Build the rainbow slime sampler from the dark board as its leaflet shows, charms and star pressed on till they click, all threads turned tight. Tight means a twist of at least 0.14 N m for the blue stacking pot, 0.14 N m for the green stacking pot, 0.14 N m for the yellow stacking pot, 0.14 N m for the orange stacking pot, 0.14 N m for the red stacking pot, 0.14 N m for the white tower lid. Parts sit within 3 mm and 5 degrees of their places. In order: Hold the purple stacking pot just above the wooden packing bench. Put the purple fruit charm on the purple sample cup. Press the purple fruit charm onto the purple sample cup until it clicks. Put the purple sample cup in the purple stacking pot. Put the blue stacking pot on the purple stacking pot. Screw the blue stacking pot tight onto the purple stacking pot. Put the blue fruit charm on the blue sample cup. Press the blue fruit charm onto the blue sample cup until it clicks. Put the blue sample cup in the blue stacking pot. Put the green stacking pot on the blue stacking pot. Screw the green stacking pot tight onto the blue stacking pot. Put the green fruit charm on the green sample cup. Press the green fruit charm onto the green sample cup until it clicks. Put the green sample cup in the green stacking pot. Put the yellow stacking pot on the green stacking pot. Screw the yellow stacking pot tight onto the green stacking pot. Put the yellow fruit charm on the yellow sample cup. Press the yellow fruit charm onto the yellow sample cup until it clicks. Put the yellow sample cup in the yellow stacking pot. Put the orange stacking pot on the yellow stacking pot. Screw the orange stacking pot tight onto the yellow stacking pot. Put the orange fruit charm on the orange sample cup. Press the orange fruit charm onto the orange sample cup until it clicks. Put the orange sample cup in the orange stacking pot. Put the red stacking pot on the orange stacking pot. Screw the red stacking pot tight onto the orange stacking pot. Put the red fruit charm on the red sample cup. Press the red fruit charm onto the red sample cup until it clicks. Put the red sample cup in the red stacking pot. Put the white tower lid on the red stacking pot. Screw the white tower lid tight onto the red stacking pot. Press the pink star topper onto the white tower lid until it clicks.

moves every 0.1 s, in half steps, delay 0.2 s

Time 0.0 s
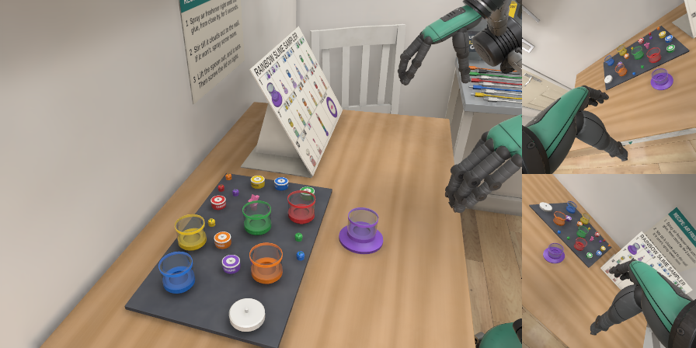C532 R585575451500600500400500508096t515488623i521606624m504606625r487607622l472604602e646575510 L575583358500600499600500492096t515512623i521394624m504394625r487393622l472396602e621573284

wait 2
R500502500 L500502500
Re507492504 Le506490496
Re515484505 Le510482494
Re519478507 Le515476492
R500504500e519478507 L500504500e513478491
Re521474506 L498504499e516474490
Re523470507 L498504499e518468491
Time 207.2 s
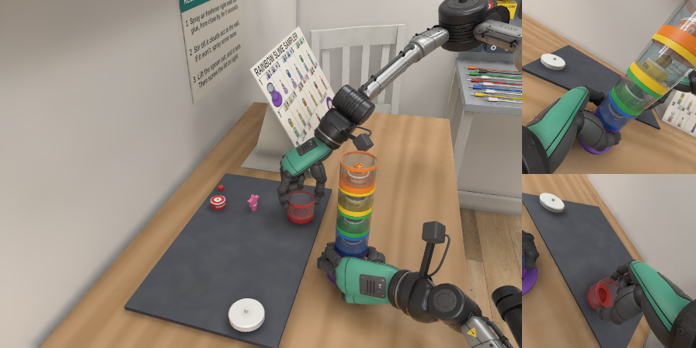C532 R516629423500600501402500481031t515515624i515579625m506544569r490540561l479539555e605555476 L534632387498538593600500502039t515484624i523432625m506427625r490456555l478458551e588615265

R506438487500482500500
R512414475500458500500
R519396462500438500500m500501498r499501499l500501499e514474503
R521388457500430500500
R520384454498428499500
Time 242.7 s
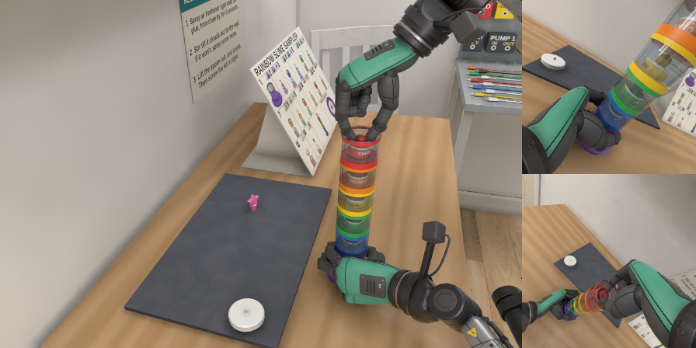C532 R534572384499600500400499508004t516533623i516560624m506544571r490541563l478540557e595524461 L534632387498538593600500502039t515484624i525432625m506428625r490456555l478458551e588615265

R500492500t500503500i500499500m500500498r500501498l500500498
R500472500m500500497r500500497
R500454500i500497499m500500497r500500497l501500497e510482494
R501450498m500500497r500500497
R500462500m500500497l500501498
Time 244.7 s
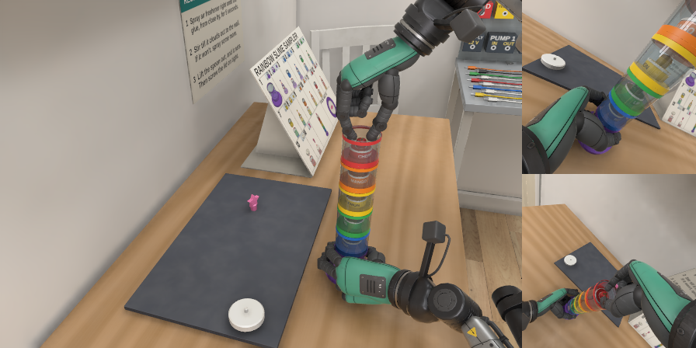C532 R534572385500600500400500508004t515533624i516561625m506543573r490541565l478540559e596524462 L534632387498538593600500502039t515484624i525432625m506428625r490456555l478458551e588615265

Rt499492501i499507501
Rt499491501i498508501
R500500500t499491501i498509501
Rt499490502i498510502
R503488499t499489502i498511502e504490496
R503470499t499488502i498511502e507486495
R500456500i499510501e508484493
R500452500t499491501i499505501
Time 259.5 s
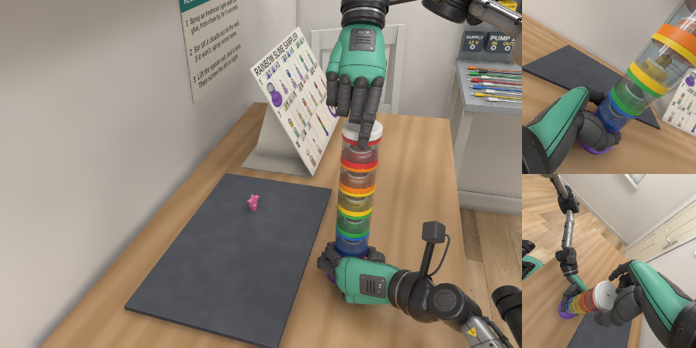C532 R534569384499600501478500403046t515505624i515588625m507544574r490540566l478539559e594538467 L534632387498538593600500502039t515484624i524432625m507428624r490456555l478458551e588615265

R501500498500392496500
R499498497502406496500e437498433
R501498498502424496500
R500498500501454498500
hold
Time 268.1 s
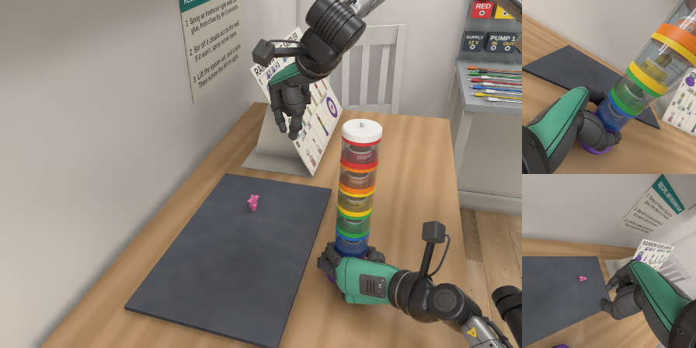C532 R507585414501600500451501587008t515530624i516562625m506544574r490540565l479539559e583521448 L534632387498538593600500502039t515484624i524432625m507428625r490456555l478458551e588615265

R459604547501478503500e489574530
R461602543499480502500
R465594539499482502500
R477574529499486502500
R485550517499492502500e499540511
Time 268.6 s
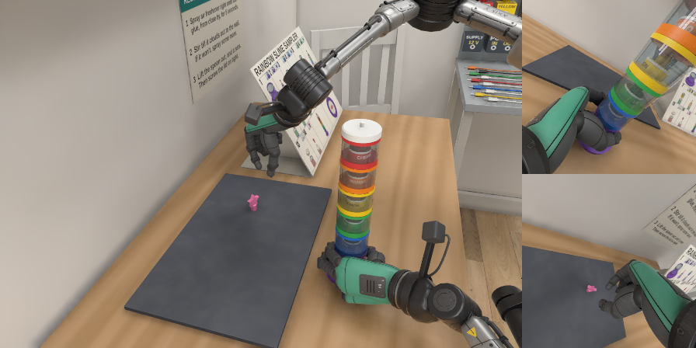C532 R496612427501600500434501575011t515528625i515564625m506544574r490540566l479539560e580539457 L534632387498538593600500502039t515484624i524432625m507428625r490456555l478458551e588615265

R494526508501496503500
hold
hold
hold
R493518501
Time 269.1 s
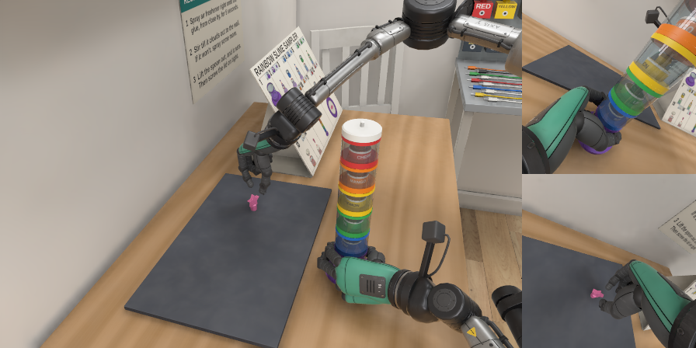C532 R493624431500600500428500570011t515528625i515564625m506544574r490540566l479539560e579547458 L534632387498538593600500502039t515484624i524432625m507428625r490456555l478458551e588615265

R486534502
R488542501 Lt501465490
R496534500
R500520500
hold
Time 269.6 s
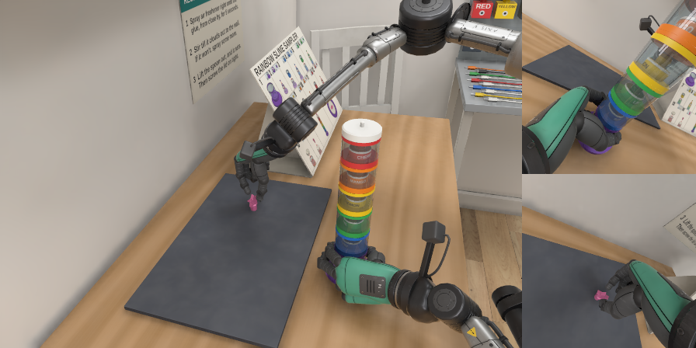C532 R491628431500600500428500570011t515528625i515564625m506544574r490540566l479539560e577550457 L534632387498538593600500502039t515484624i524432625m507428625r490456555l478458551e588615265

hold
hold
Rt500507500i501495500
hold
Rt500507500i501494500
Rt500506500i500495500
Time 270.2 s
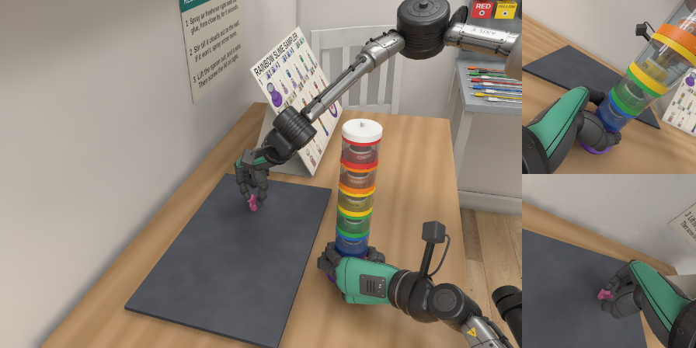C532 R491632431500600500428500570011t515529625i515564626m506544574r490540566l479539560e576551456 L534632387498538593600500502039t515484624i524432625m507428625r490456555l478458551e588615265

Rt500506500i500495500
Ri500496500
Rt500505498i501495498r500500499l500500499
Rt501508497i502492497m500500497r500500497l500500497
Rl501500497
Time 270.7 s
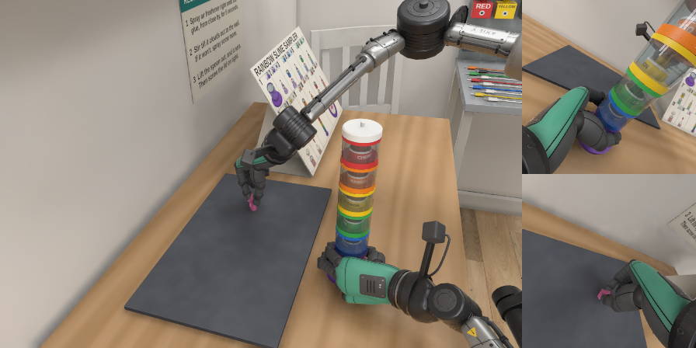C532 R491632431500600500428500570000t515537625i516557626m506544574r490540566l479539560e576551456 L534632387498538593600500502039t515484624i524432625m507428625r490456555l478458551e588615265

Rt500510497i501490497m500500497r500500497
Rm500500497r500500497l501501498
Rt501509497m500500497l500500498
Rm500500497r500500497l500500498
R500488500m500500497l500500498
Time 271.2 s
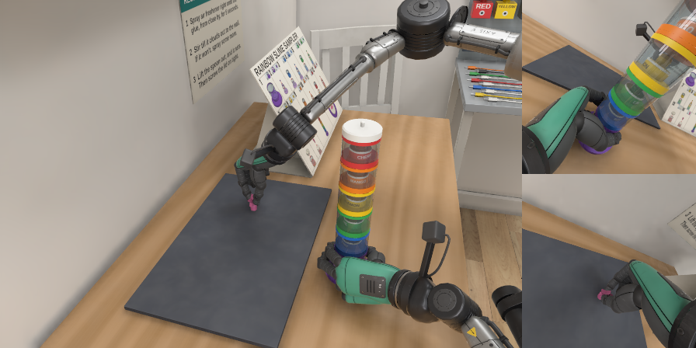C532 R491632431500600500428500570000t515538625i516557626m506544570r490540562l479540556e576551456 L534632387498538593600500502039t515484624i524432625m507428625r490456555l478458551e588615265

R503466499
R510438489498498499500m500500497r500501498l500501498e515468510
R523418476498494499500e521460512
R534406463500490500500e526458515
R539402457500490500500r500501499e529460514 Le504502502
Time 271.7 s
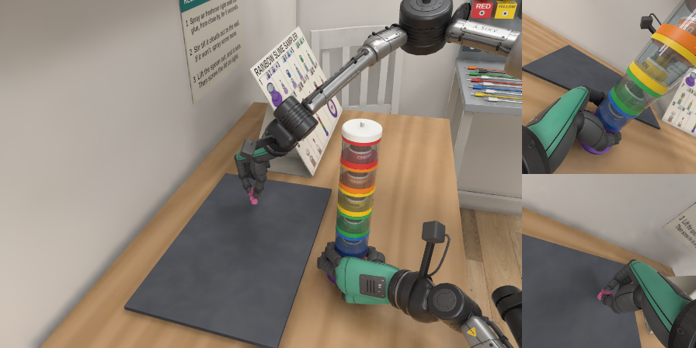C532 R491628431500600500428500570000t515538625i516556626m507544566r490540559l479540553e578548457 L534632387498538593600500502039t515484624i524432625m507428625r490456555l478458551e588615265

R543406454501488498500e524464510
R543406454501488498500e523464507
R544406452500486500500e524464505
R545408451498486499500e520466501
R547412450499486497500e520468501
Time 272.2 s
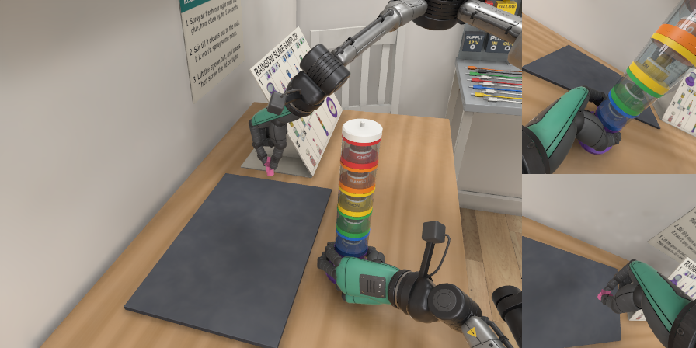C532 R500603421500600500422500563000t515538625i516556626m507544564r490542558l478541552e585538461 L534632387498538593600500502039t515484624i524432625m507428625r490456555l478458551e588615265

R545408449501486498500e516464495
R545410449501486498500e512466490
R545410449501488498500e512466490
R547410450499488497500e512464486
R548412448498486499500e511464483
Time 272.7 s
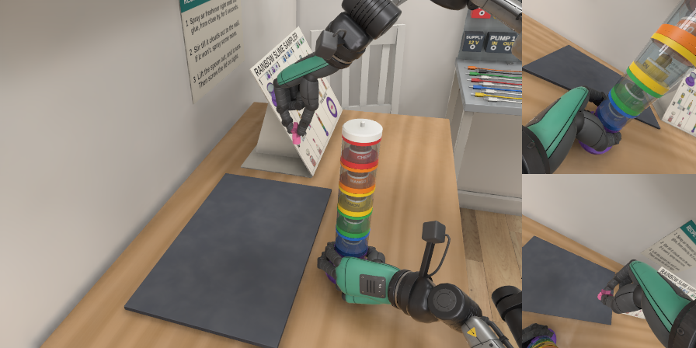C532 R513577407499600500415499552000t515538625i516556626m507544564r490542557l478541552e590529461 L534632387498538593600500502039t515484624i524432625m507428625r490456555l478458551e588615265

R552424441500484500500e509466482
R561448432501482498500e504470482
R559474435501482498500e502478483
R544488452498488499500
R526496470498492499500
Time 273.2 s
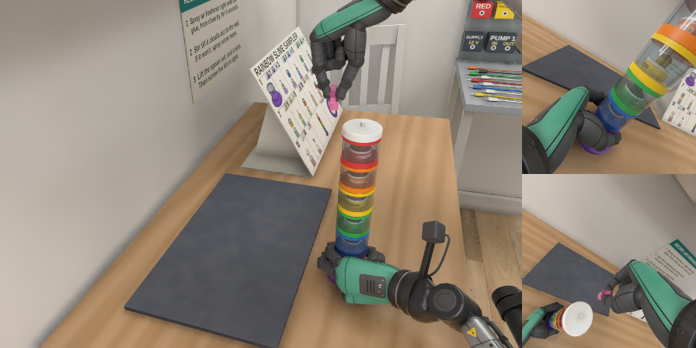C532 R525558394499600500409499542000t515538625i516556626m507544564r490542557l478541552e592520456 L534632387498538593600500502039t515484624i524432625m507428625r490456555l478458551e588615265

R514496485
R506498492
hold
hold
hold
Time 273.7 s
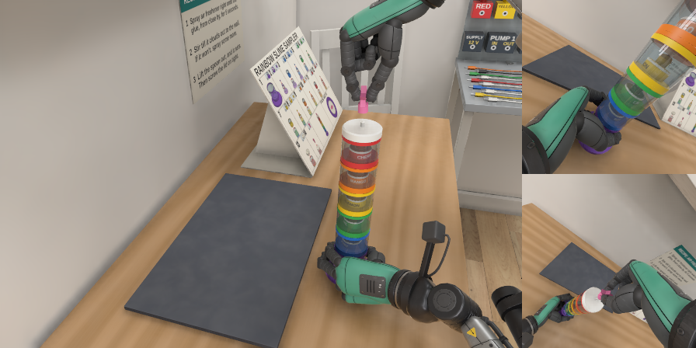C532 R534556384500600500406500534000t515538625i516556626m507544564r490542557l478541552e593518454 L534632387498538593600500502039t515484624i524432625m507428625r490456555l478458551e588616265

R504506497502498505500
R507512495504498509500
R507512495
R503510499503500504500
R499510502
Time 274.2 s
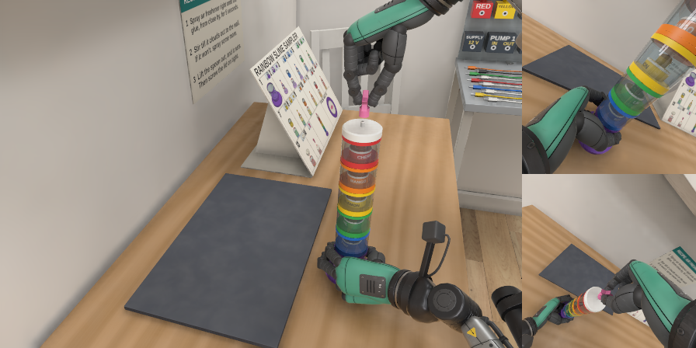C532 R535557384496600501406496533000t515538625i516556626m507544564r490542557l478541552e593518455 L534632387498538593600500502039t515484624i524432625m507428625r490456555l478458551e588616265

R498508504
R498506504
R498506504
R500506500
R501506498
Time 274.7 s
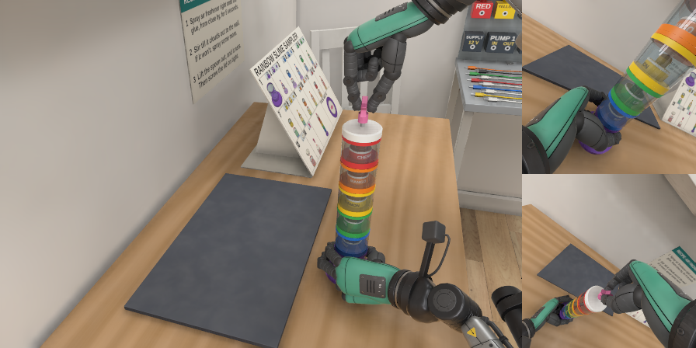C532 R534559384495600502406495533000t515538625i516556626m507544564r490542557l478541552e592518455 L534632387498538593600500502039t515484624i524432625m507428625r490456555l478458551e588616265

R501506498
R501506498
Rt502509497
hold
hold
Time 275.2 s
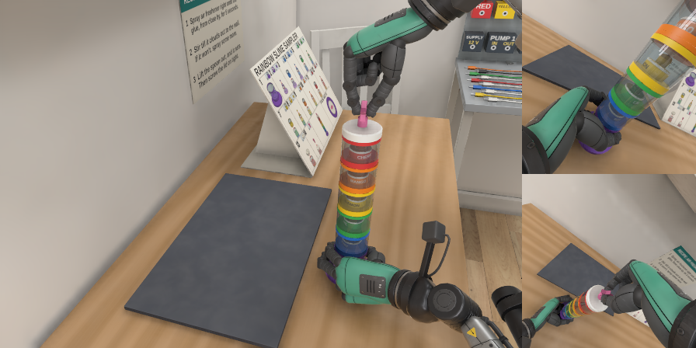C532 R534561384495600502406495533000t515538625i516556626m507544564r490542557l478541552e592519455 L534632387498538593600500502039t515484624i524432625m507428625r490456555l478458551e588616265

R500502500t502514496i502487495
R500504500t503519494i503482493l500501500
Rt503519493i503481492m500501499r499501499l500501499
R500504500
R500508500
R500512500
R500514500
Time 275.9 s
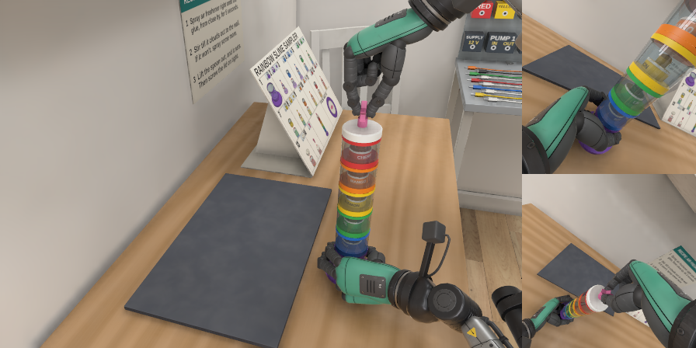C532 R534561384495600502406495533000t515539625i516556626m507545564r490543557l478542551e592519455 L534632387498538593600500502039t515484624i524432625m507428625r490456555l478458551e588616265

R500518500
R500518500
R500518500
hold
hold
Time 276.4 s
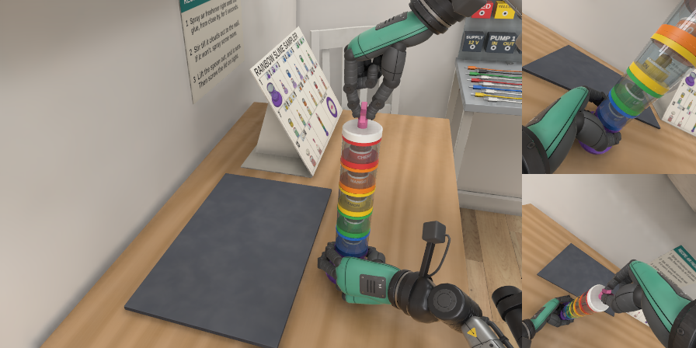C532 R534562384494600502406494533000t515539624i516556626m507545564r490543557l478542551e592519455 L534632387498538593600500502039t515484624i524432625m507428625r490456555l478458551e588615265

R498508499t502518493m500500499r500501499
R498500499
R500496500e504492497
R500492500
R500492500
R500494500
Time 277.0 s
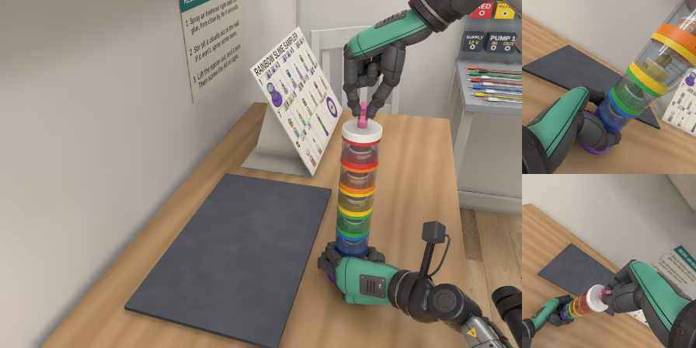C532 R534561384495600502406495533000t515539624i516556626m507545563r490543556l478542551e592519455 L534632387498538593600500502039t515484624i524432625m507428625r490456555l478458551e588615265

hold
hold
R502498501t501510497i502490497
R502500501t499500500i500499500
Rt500499500i500501500
Rt500499500i499501500
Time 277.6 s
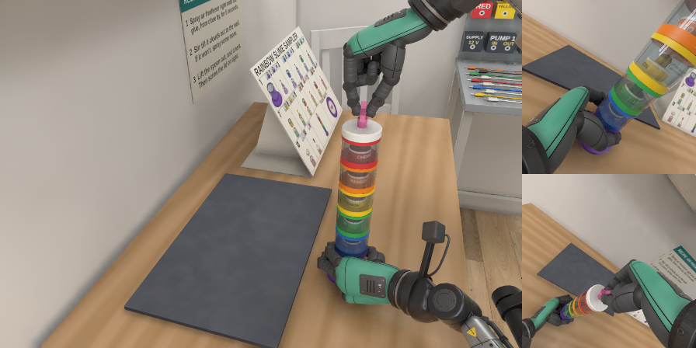C532 R534561384495600502406495533000t515539625i516556626m507545563r490543556l478542551e592518455 L534632387498538593600500502039t515484624i524432625m507428625r490456555l478458551e588615265

Rt500499499i499502499
R500498500t500498499i500502499
R500478500t500492499i499508499m500498503r500498503l501498502
R501456498t500488500i499511500m500499504r500499503l501498503
R501446498m500499507r500498506l500498505
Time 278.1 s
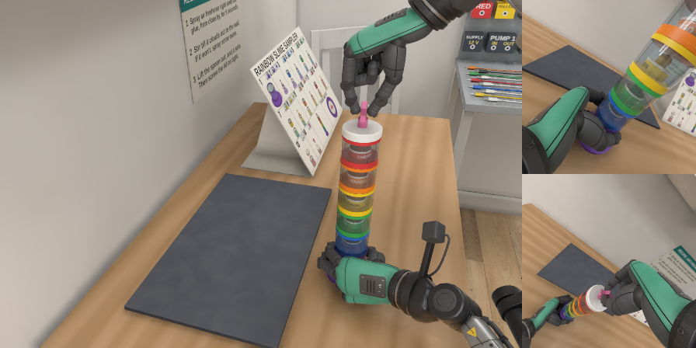C532 R534561384495600502406495533002t515535624i516559625m507545563r490543556l478542551e592519455 L534632387498538593600500502039t515484624i524432625m507428625r490456555l478458551e588615265

R501452498i500504500r500499504l500499504
R500470500m500500502
Rm500500502r500500502l501500502
R500498500r500500502
Rm500500502r500500502l501500502
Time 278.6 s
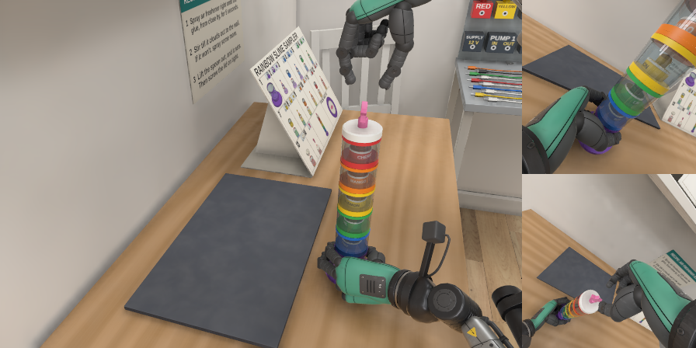C532 R534550384495600502406495533018t515524624i515570625m507544570r490541562l478539557e593516454 L534632387498538593600500502039t515484624i524432625m507428625r490456555l478458551e588615265

R504498502m499500502r500500502 Lt501473494i498512497m499512496
R515498505m499500502l500500501 Lt500491499i499504499m500504499
R528496512m500500502r500499501e521498512 Lt500501500i500499500m500499500
R541492516 Lt500501500i500499500m500499500
R548490520 Lt500501500i500498500m500498500
R550490520 Lt500501500i500498500m500498500
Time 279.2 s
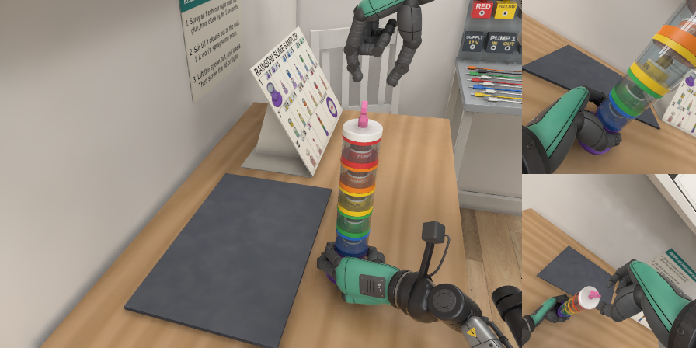C532 R537550385495600502406495533018t515524624i515570625m506543573r490541566l479539559e595516455 L534632387498538593600500502042t515486624i524431625m507427625r490456555l478458551e588615265

R548492520 Lt500504500i500493500m500495500r500501502l500501501
R543492517 Lt500509500i500486500m500490500r500501504l500500503
R536494513 Lt500512500i500482500m500485500r500504506l500501504
R521496508 Lt500511500i499484500m500486500r500502506l501503504
Lt500505500l501502504
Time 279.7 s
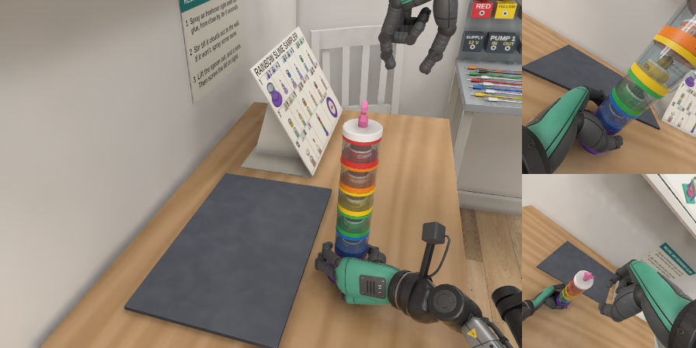C532 R549547390495600502406494533018t515524624i515570625m507543574r490540566l479539559e602518461 L534632387498537593600500502055t515491624i524422625m507420625r490457557l478459552e588616265

Lr500500504l501501504
L500498500r500500505l501500502
L502498487r499500506l500500502
L501500471r499500506l500500501
L499500457r500500502
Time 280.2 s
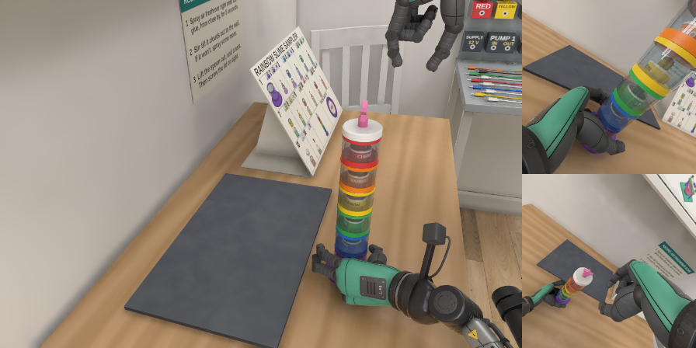C532 R552547391495600502406495533018t515524624i515570625m507543574r490540566l479539559e604518462 L534632386498537593600500502079t515501624i523406625m507406625r490460565l479461559e588615264

L500496451r500500499
L501486445e512468450
L501474440r500500498e510458445
L500462433e511448438
L501456431e515442438
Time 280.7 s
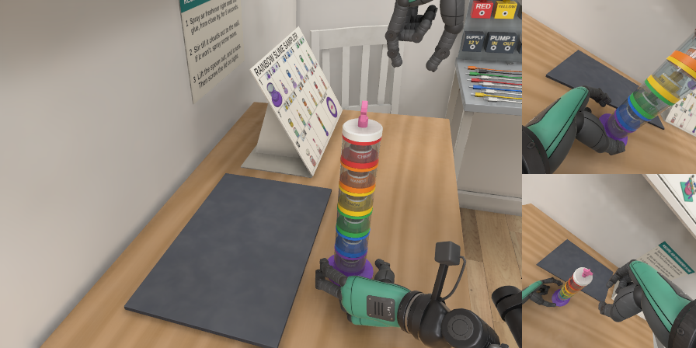C532 R552547391495600502406495533018t515524624i515570625m507543574r490540566l479539559e604518462 L534630374498537593600500502079t515501624i523406625m507406625r490460567l478461560e592611255

L501462440e514446449
L501470458e512458463
L500484478e507478481
L499494493e503492495
hold
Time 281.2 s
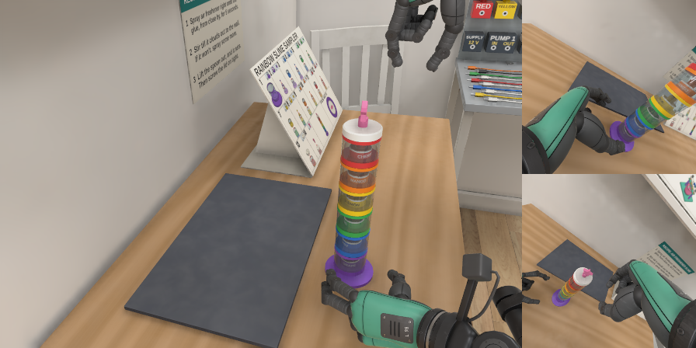C532 R552547391495600502406495533018t515524624i515570625m507543574r490540566l479539559e604518462 L535621360498537593600500502079t515501624i523406625m507406625r490460566l478461560e595598241

hold
hold
hold
hold
hold
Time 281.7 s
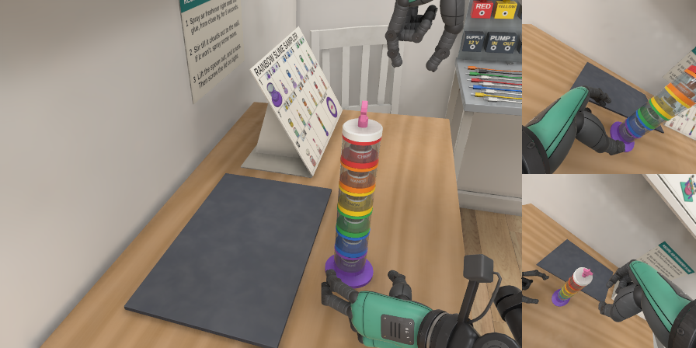C532 R552547391495600502406495533018t515524624i515570625m507543574r490540566l479539559e604518462 L535621360498537593600500502079t515501624i523406625m507406625r490460566l478461560e595596240

hold
hold
hold
hold
hold
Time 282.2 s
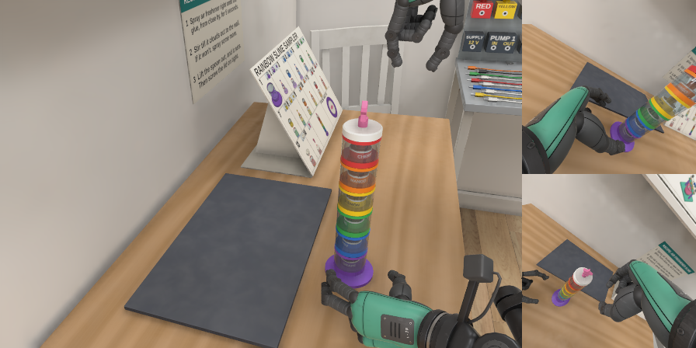C532 R552547391495600502406495533018t515524624i515570625m507543574r490540566l479539559e604518462 L535621360498537593600500502079t515501624i523406625m507406625r490460566l478461560e595597240

done
